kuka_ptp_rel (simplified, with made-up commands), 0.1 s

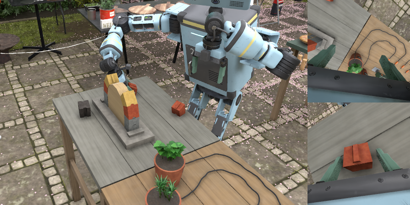R joints 97 64 -108 97 -62 80 -119, 339 -326 876, -50 36 -78, 59 81 -1, 84. L joints 120 41 -72 96 104 -115 60, 459 223 1219, 0 0 -100, 0 100 0, 110. Torso joints 476. Base. Camera 1400 750 1771, -64 -54 -55, -66 75 3

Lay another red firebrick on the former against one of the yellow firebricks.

R: PTP_REL {A1 -0.24, A2 -0.22, A3 -0.08, A4 -0.17, A5 -0.07, A6 -0.18, A7 -0.05}
R: GRIP(48.3)
